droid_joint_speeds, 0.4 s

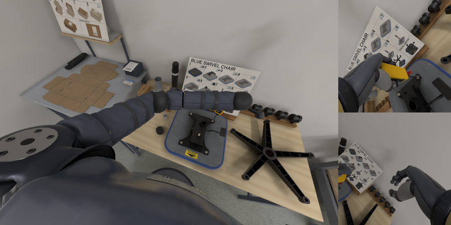R joints 65 86 -36 110 94 -61 6, 512 -386 532, 32 12 -94, 88 32 34, 17, tips 15 31 124, 23 62 125, 6 63 125, -10 40 66, -21 39 60. L joints 62 -6 -78 74 20 -89 59, 569 -119 212, 6 21 -98, -98 18 -2, 35, tips 9 -22 124, 23 -72 126, 6 -73 126, -12 -66 122, -28 -67 109. Torso joints 730. Base. Head 21 57. Camera 118 24 728, 51 20 -84, 36 -93 0

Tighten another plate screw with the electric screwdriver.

[0.00, -0.03, 0.00, -0.03, -0.01, -0.02, -0.01, 0.82, 0.000, 0.000, 0.000, 0.000, 0.000, 0.000, 0.000, 0.000, 0.000, 0.000, 0.000, 0.000, 0.000, 0.000, 0.000, 0.02, -0.02, -0.01, -0.05, 0.02, 0.00, 0.01, 0.80, 0.013, 0.001, -0.001, 0.000, -0.009, 0.004, 0.000, 0.000, 0.000, -0.001, 0.014, -0.004, 0.000, 0.000, 0.000, -0.003, 0.000, 0.000, 0.002, 0.00, 0.00]
